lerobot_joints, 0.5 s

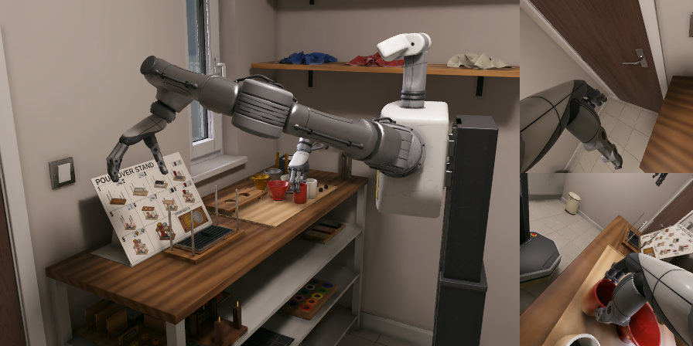R joints 13 77 -14 100 111 -74 -66, 499 -485 940, -1 0 -100, 21 98 0, 49, tips 13 18 134, 25 83 135, 6 83 135, -11 44 63. L joints 98 77 -81 85 -107 87 -107, 677 408 1229, 0 0 -100, -71 -71 0, 104, tips 9 10 133, 25 -112 135, 7 -113 135, -11 -113 131. Torso joints 782. Base. Camera -7 1432 1564, 32 -91 -27, -94 -33 -1
{"right_j1.pos": 12.8, "right_j2.pos": 76.9, "right_j3.pos": -14.4, "right_j4.pos": 100.1, "right_j5.pos": 110.7, "right_j6.pos": -73.7, "right_j7.pos": -66.0, "right_grip.pos": 48, "right_thumb_x.pos": 13.2, "right_thumb_y.pos": 17.5, "right_thumb_z.pos": 134.0, "right_index_x.pos": 25.4, "right_index_y.pos": 83.1, "right_index_z.pos": 135.2, "right_middle_x.pos": 6.3, "right_middle_y.pos": 83.0, "right_middle_z.pos": 135.2, "right_ring_x.pos": -10.7, "right_ring_y.pos": 44.3, "right_ring_z.pos": 63.2, "left_j1.pos": 97.6, "left_j2.pos": 77.5, "left_j3.pos": -81.2, "left_j4.pos": 85.5, "left_j5.pos": -107.0, "left_j6.pos": 86.6, "left_j7.pos": -107.4, "left_grip.pos": 100, "left_thumb_x.pos": 8.8, "left_thumb_y.pos": 9.9, "left_thumb_z.pos": 133.1, "left_index_x.pos": 24.9, "left_index_y.pos": -112.5, "left_index_z.pos": 134.8, "left_middle_x.pos": 6.5, "left_middle_y.pos": -112.6, "left_middle_z.pos": 135.3, "left_ring_x.pos": -11.4, "left_ring_y.pos": -113.2, "left_ring_z.pos": 131.3, "t1.pos": 782.0, "forward.pos": 0.0, "left.pos": 0.0, "turn_left.pos": 0.0}

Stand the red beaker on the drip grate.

{"right_j1.pos": 12.4, "right_j2.pos": 81.2, "right_j3.pos": -11.6, "right_j4.pos": 113.9, "right_j5.pos": 111.4, "right_j6.pos": -70.2, "right_j7.pos": -53.2, "right_grip.pos": 34, "right_thumb_x.pos": 15.2, "right_thumb_y.pos": 49.7, "right_thumb_z.pos": 125.8, "right_index_x.pos": 23.7, "right_index_y.pos": 66.3, "right_index_z.pos": 132.1, "right_middle_x.pos": 5.8, "right_middle_y.pos": 67.4, "right_middle_z.pos": 130.9, "right_ring_x.pos": -10.7, "right_ring_y.pos": 46.7, "right_ring_z.pos": 60.5, "left_j1.pos": 97.6, "left_j2.pos": 77.5, "left_j3.pos": -81.3, "left_j4.pos": 85.4, "left_j5.pos": -107.0, "left_j6.pos": 86.6, "left_j7.pos": -107.4, "left_grip.pos": 100, "left_thumb_x.pos": 8.8, "left_thumb_y.pos": 9.9, "left_thumb_z.pos": 133.1, "left_index_x.pos": 24.9, "left_index_y.pos": -112.5, "left_index_z.pos": 134.8, "left_middle_x.pos": 6.5, "left_middle_y.pos": -112.6, "left_middle_z.pos": 135.3, "left_ring_x.pos": -11.4, "left_ring_y.pos": -113.2, "left_ring_z.pos": 131.3, "t1.pos": 782.1, "forward.pos": 0.0, "left.pos": -0.1, "turn_left.pos": 0.0}
